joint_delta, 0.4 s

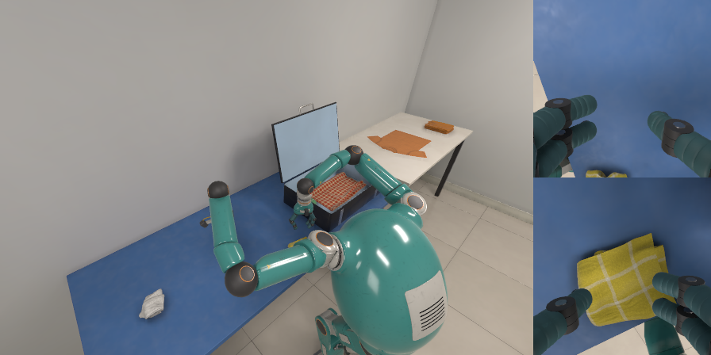R joints 143 24 -86 100 -68 78 27, 344 125 133, 1 -1 -100, -24 -97 1, 48, tips 0 -33 146, 12 32 147, -12 32 147. L joints 124 127 -73 109 -68 110 14, 329 504 252, 1 -1 -100, 100 0 1, 40, tips 0 29 145, 12 -28 146, -12 -28 146. Torso joints 365. Base. Camera -370 674 1011, 74 -38 -56, -46 -89 -1

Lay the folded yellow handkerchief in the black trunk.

R486409495489460470456501t500500500i500500500m500500500 L501500502500501501501501t500500500i500500500m500500500 B500500500
